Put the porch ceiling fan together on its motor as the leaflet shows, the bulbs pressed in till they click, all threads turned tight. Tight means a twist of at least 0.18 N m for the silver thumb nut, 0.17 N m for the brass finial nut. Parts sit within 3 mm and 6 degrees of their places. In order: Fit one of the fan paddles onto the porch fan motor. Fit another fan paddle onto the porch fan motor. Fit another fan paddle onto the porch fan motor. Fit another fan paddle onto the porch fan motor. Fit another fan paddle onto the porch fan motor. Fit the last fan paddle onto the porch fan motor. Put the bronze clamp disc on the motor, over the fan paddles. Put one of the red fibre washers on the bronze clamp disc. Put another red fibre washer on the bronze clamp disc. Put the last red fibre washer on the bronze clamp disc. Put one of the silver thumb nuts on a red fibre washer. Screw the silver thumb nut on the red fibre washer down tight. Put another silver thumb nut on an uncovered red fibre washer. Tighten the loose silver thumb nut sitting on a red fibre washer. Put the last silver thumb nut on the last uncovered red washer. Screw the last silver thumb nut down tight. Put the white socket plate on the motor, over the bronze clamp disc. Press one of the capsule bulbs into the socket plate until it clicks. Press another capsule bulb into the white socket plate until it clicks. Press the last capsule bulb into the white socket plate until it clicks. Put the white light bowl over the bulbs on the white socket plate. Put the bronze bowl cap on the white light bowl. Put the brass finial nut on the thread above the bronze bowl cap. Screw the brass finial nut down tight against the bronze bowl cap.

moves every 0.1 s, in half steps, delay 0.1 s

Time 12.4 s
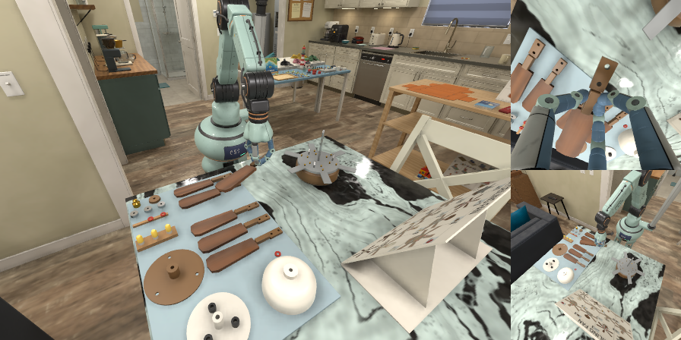C535 R504608414500600499571500429008t500480645i509506642m499506644e481505487

R590416537500466500500
R587418535500466500500
R587418535502468500500
R586418536502468500500m527479471
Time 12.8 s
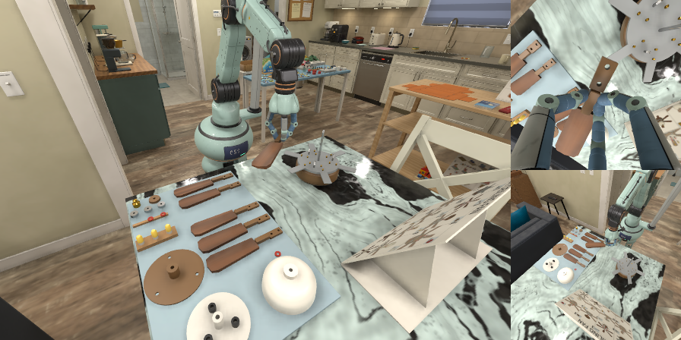C535 R524589422500600499587500450008t500480645i509506642m499506644e485502495

R588418537502466500500
R588418537500466498500
R586420536500468498500
R571432529502472500500
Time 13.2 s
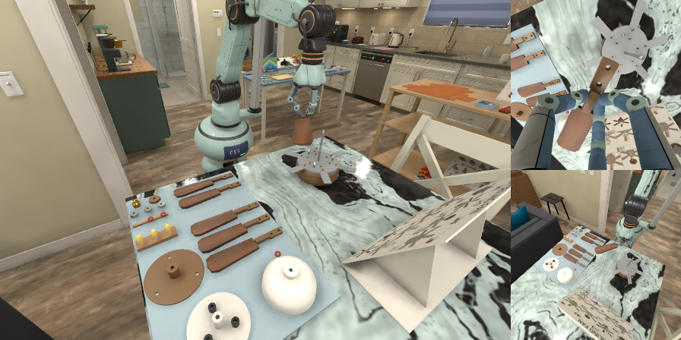C535 R543571430500600499596500473008t500481645i509506642m499506644e490502498

R555448523502478500500
R530474511
hold
R498500500500500500500
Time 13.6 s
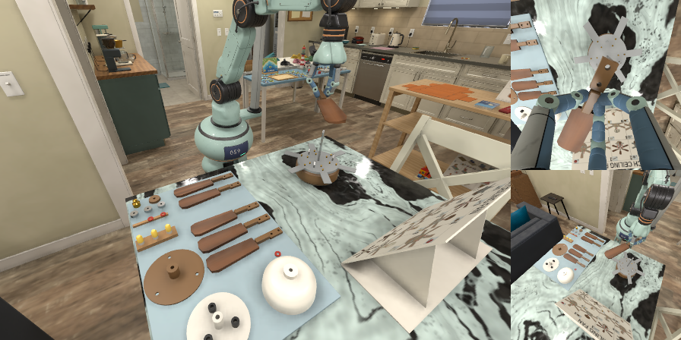C535 R555559435500600500599500489008t500481645i509506642m500506644e496504498

hold
R501504498
R512528489
R523554478
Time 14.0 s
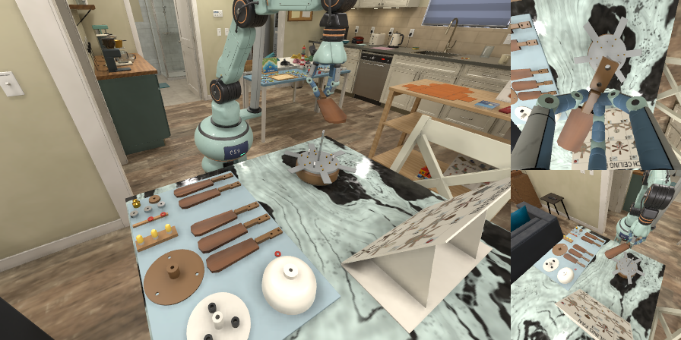C535 R555559435500600500599500489008t500481645i509506642m500506644e496504498

R535580466
R540598461
R538608463
R533612467
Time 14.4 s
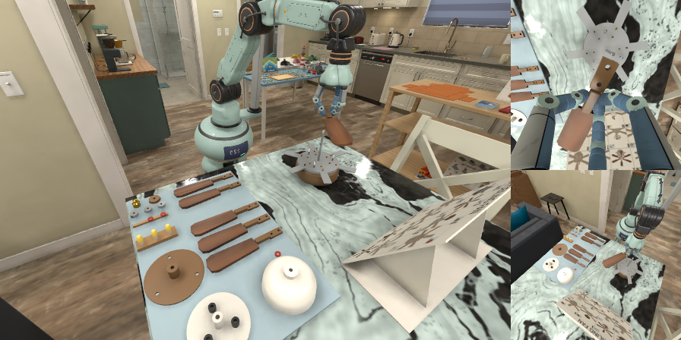C535 R562576428499600500599501489008t500481645i509506642m500506644e503511491

R525612475
R516614483
R510606491
R505596495
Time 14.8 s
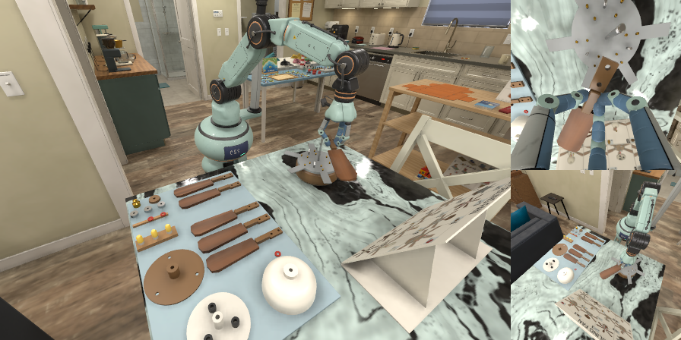C535 R567601422499600501599501489008t500481645i509506642m500506644e509520484

R501578498
R500558500
R500528500
hold
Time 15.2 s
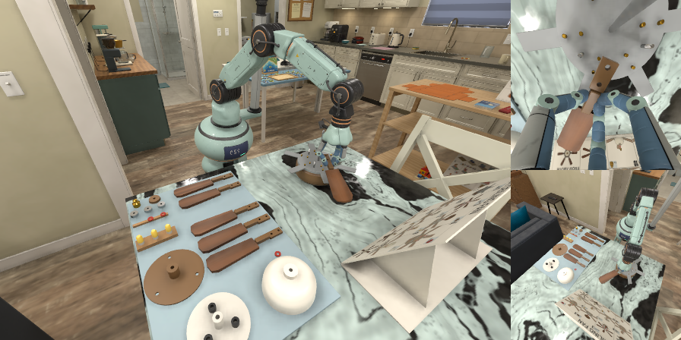C535 R568619422500600500599500489008t500481645i509506642m500506644e512526480

hold
hold
R494506500
R490514501
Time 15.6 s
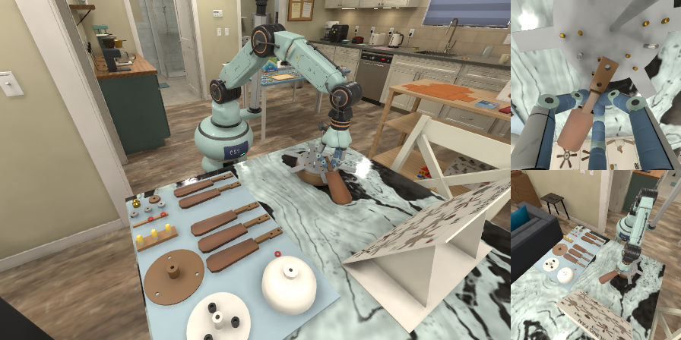C535 R568620422500600500599500489008t500481645i509506642m500506644e512526480

R489518499
R489518499500498500500
R494516500
R498512500
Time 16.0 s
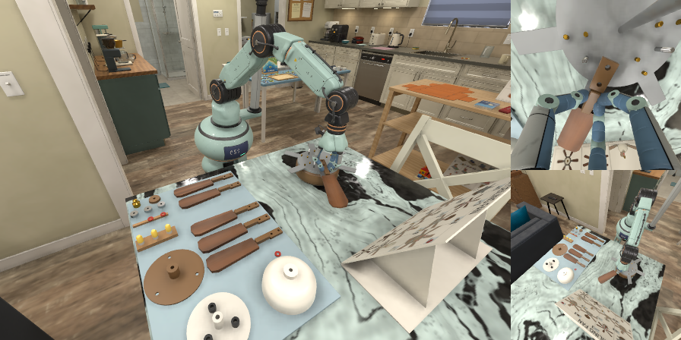C535 R566624421500600500599500490008t500481645i509506642m500506644e512526480

R500512500
R500512500
R500510500
R500508500
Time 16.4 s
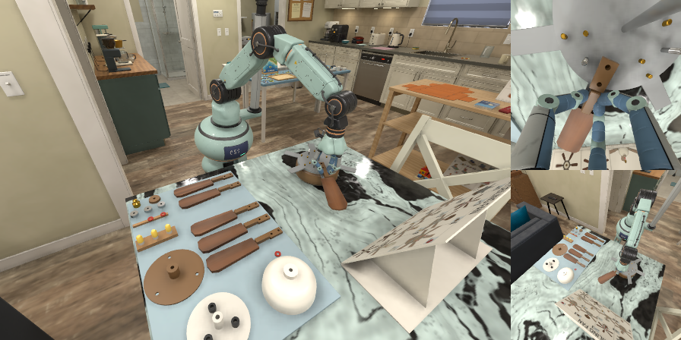C535 R566627421500600500599500490008t500481645i509506642m500506644e512527479

hold
hold
hold
Rt500515493i486491491m515488487
R500502500500498500500t500499500i499500500m501500500
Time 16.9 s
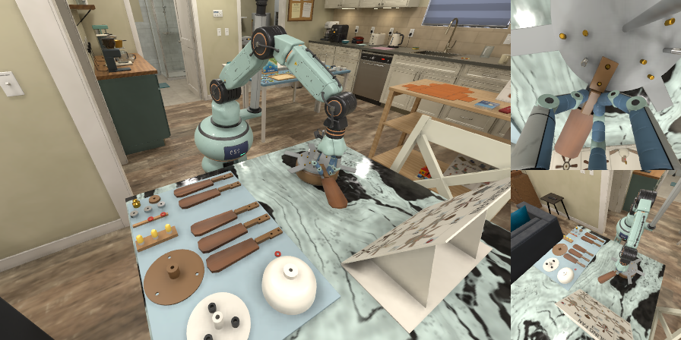C535 R566627422500600500599500490008t500481645i509506642m500506644e513527479

R500500500t500498500i502501500m498501500
R500500500500498500500t500496500i503502500m497502500
Rt500494500i505503501m489504500
R502498501500498500500t500493500i507503502m483506501
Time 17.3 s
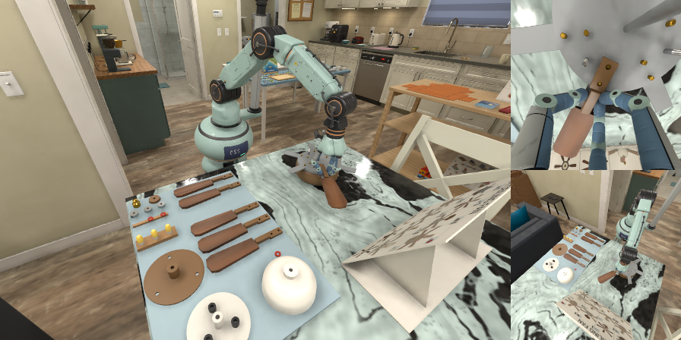C535 R566627422500600500600500491015t500477646i512508643m497509645e513527479

R502496501500496500500t500497501i507504503m483504502
R502496501500496500500t500502501i506503503
R501496504500496500500i504502502m495500501
R499496504500496500500
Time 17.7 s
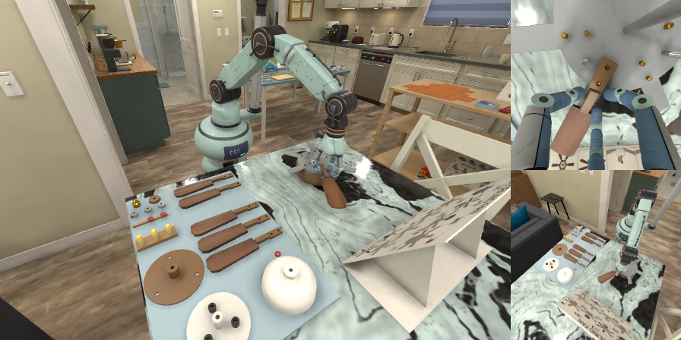C535 R566627422500600500600500494032t500474646i519512646m480513646e513527479

R501496504m499500500
R500496502500498502500i501500500
R500492500
R500486500
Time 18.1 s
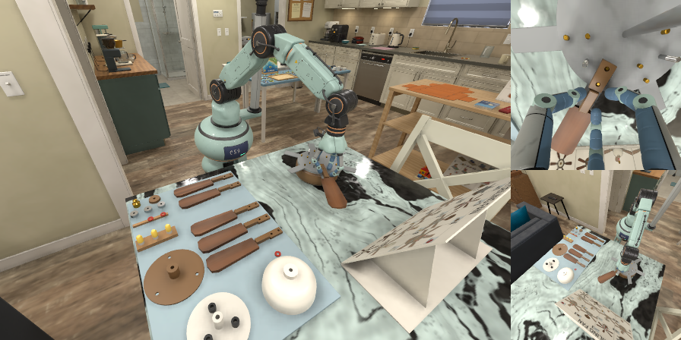C535 R566626423499600500600501496033t500475647i521512646m479513646e513526480

R500478500
R500472500
R500468500
R500466500
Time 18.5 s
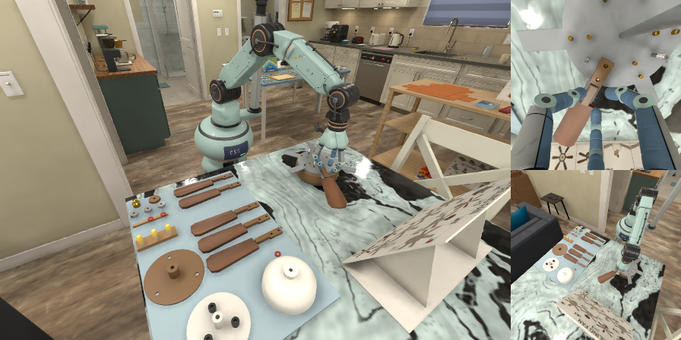C535 R566620423499600500600501496033t500475647i521512646m479513646e512525481

R500468500
R500474500
R500484500
hold
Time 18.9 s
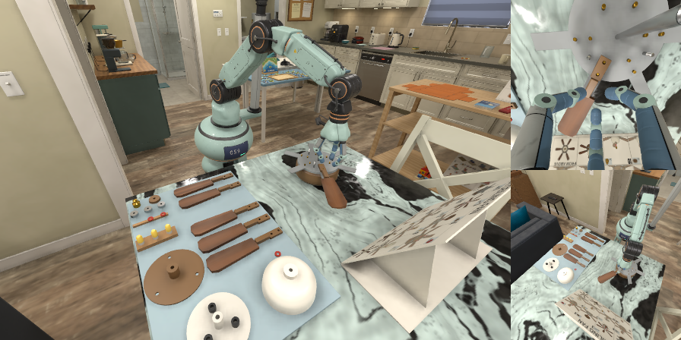C535 R566614423499600500600501496033t500475647i521512646m479513646e511523482

hold
hold
R500482500
R498460500
R494434500500502498500
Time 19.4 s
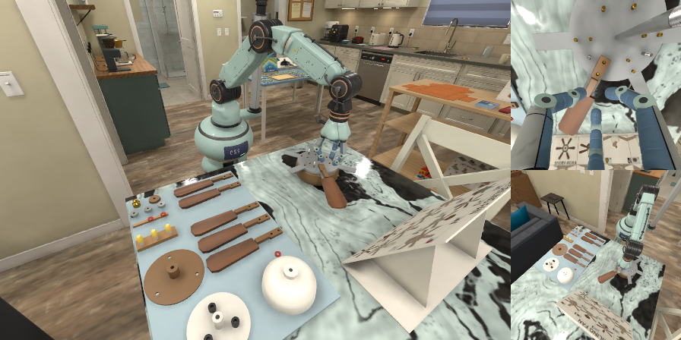C535 R566612423499600500600501496033t500475647i521512646m479513646e510522482

R484420500500506498500
R450440498500516498500
R417476497502526500500
R395504494502532500500
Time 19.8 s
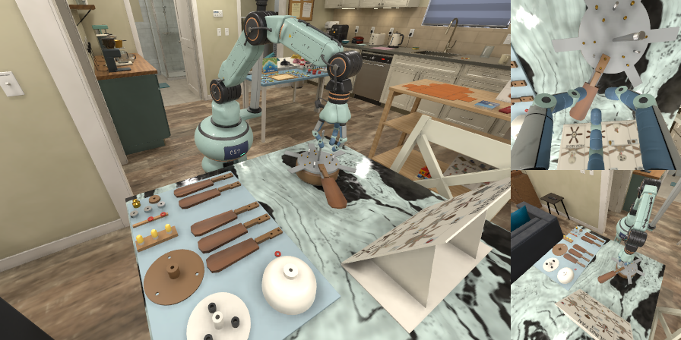C535 R561598422500600499599500490033t500475647i521512646m479513646e505515486

R388520491500536500500
R387528494500536502500
R387530496500536502500
R389532495500536502500
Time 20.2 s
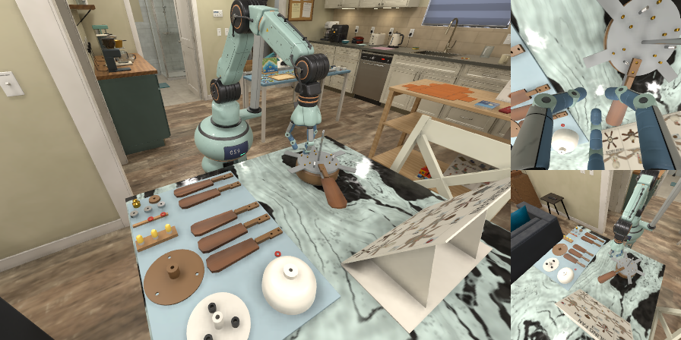C535 R537602421501600500593499464033t500475647i521512646m479513646e493507489

R387532494500536502500
R387530494500536502500
R389530493500536500500
R389530495500534500500
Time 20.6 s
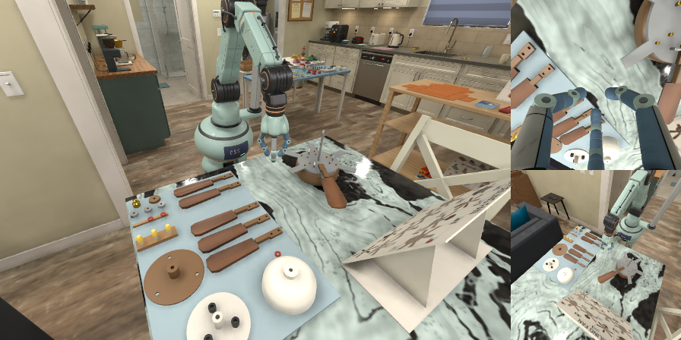C535 R512608420500600500580500440033t500475647i521512646m479513646e484504491

R389530495500534502500
R389532495500536502500
R391536495500536502500
R406546495499530502500
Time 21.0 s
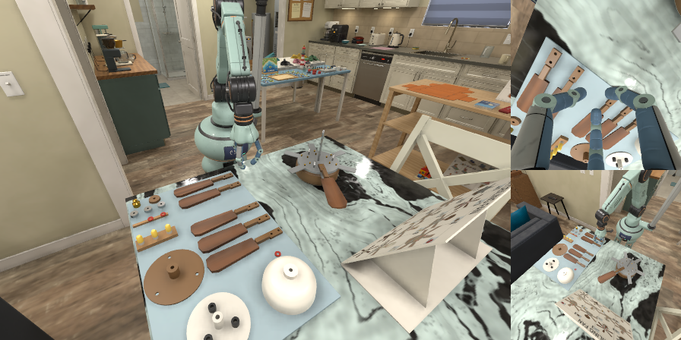C535 R488615420501600500561500421033t500475647i521512646m479513646e476503489

R429558496499522502500
R460560498500512502500
R487550499
R498528500
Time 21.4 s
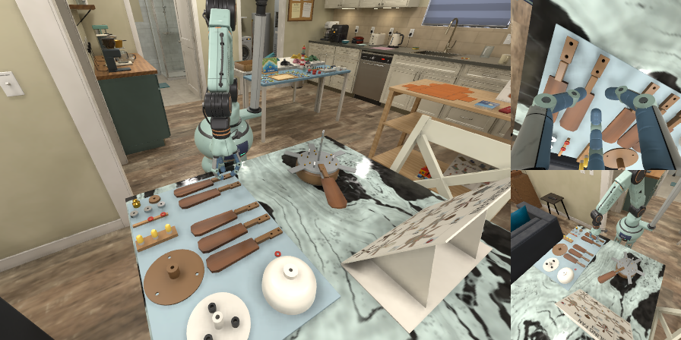C535 R472627419501600500546500411033t500475647i521512646m479513646e471506483

hold
R500500500
hold
R502504500
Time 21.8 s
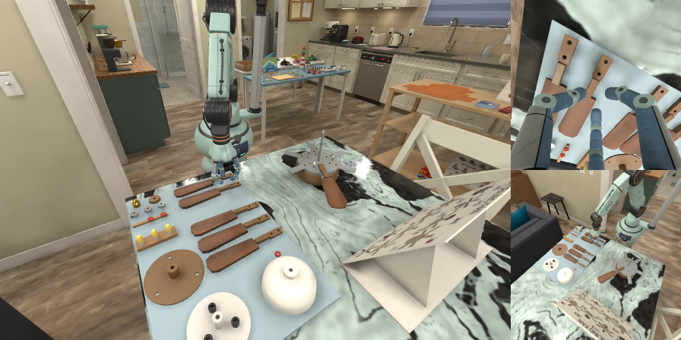C535 R472631419500600500546500411033t500475647i521512646m479513646e471508481

R502520500500502500500
R500538502
R500544502
R500542500
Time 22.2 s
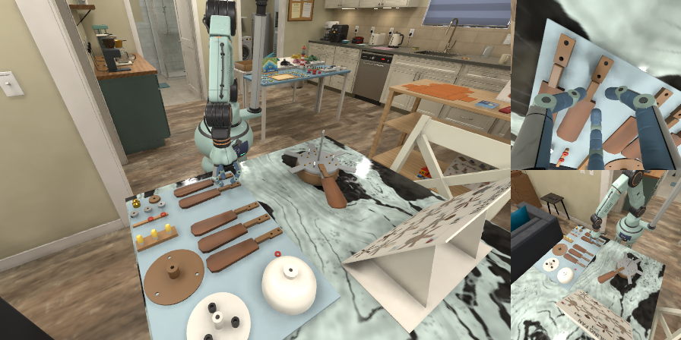C535 R472635419500600500546500411033t500475647i521512646m479513646e472510478

R500534500
R500524500
R500512500
hold
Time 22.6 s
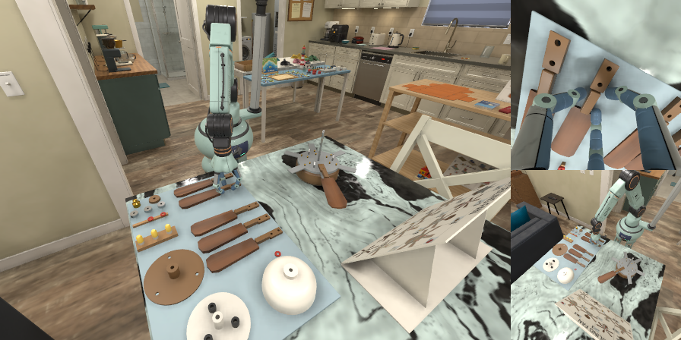C535 R472642419500600500546500411033t500475647i521512646m480512646e472513474

Rm498500501
Rt500499500
Rt500504500i496498500m502498501
hold
Rm503497500
Rt500505500i496498500m504497500
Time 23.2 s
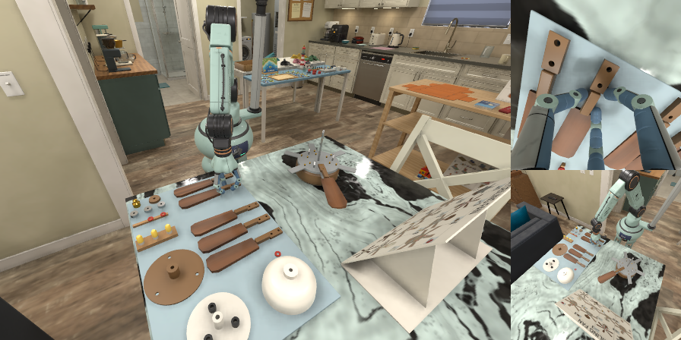C535 R472643419500600500546500411027t500478646i519511646m481511647e472513474

Rt500499500i501500500m504497500
Rt500499500i501500500m504497500
Rm505497500
Rm505497500
Rm505497500
Rm506497499
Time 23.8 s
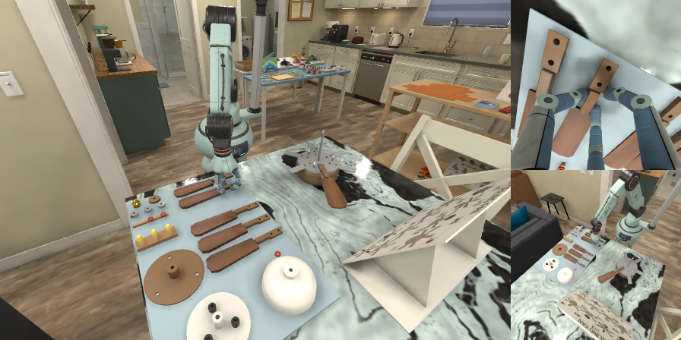C535 R472642419500600500546500411025t500477647i519511647m486508647e472513474

Rm506497499
Rm506496499
Rm505496500
Rm505496500
Rm506496499
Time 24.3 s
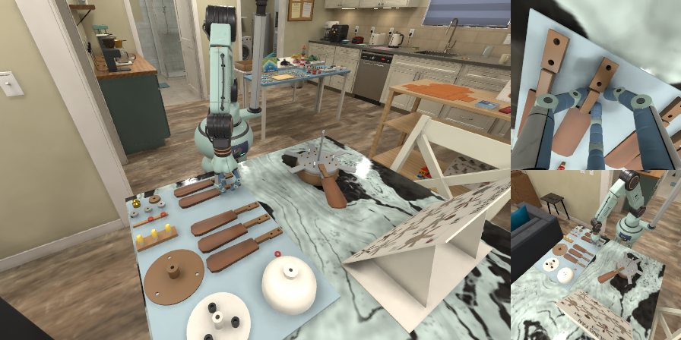C535 R472642419500600500546500411022t500477647i519511647m490506648e472513474

Ri499499499m503498498
Rt500513495i485491493m516490489
Rt500524488i473484482m527483477
Rt500531482i467481474m533479467
Ri475485479m528479471
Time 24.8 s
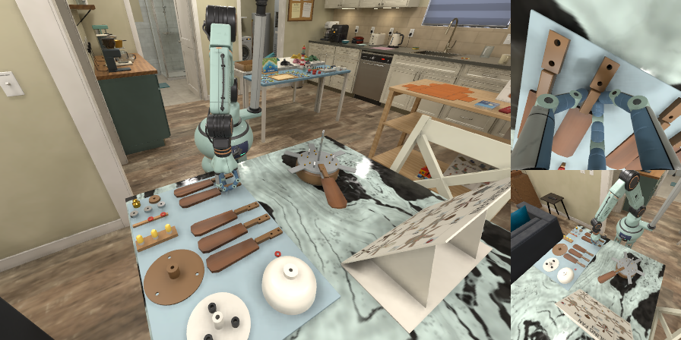C535 R472643419500600500546500411009t500479646i510506642m498506644e472513474

Ri475486479
Rm527479471
hold
hold
R500490500
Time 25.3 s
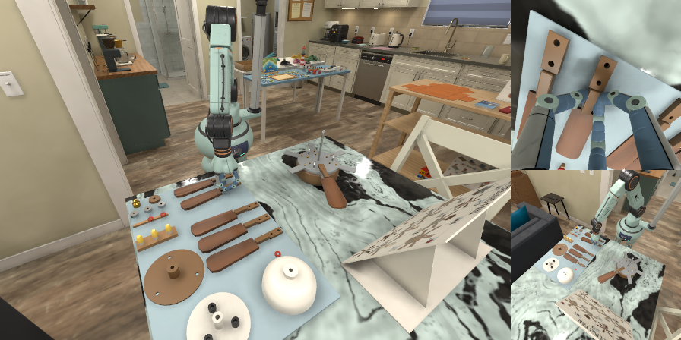C535 R472643419500600500546500411008t500480645i509505642m499506644e472513474

R502472500
R506442500500498500500
R515416502500492500500
R534400506500482500500
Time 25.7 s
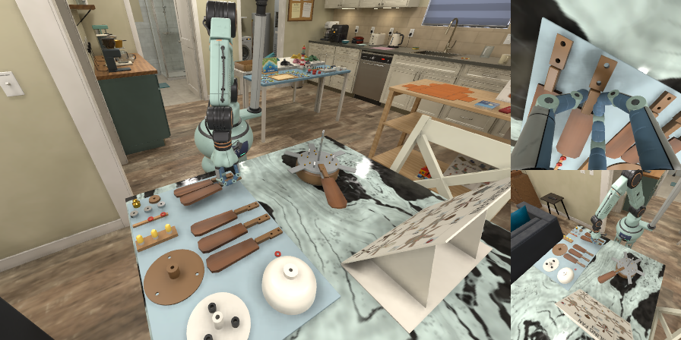C535 R473634419500600500547500412008t500480645i509505642m500506644e472510478

R556402510500472500500
R583416516500460500500
R601434517500450500500
R610446519502444500500
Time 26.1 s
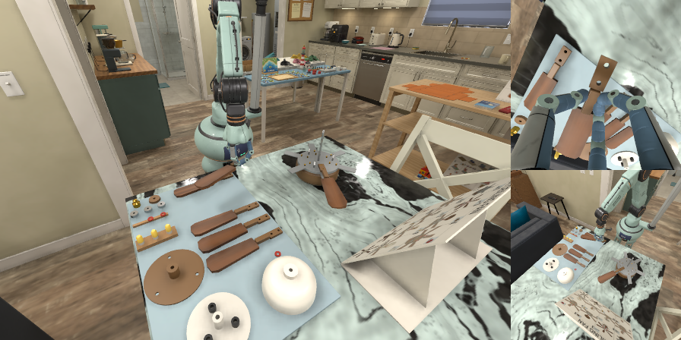C535 R487614422500600499567500426008t500480645i509505642m500506644e475502491

R615450520502442500500
R615454520500442500500
R617454520500442500500
R617452522501442498500
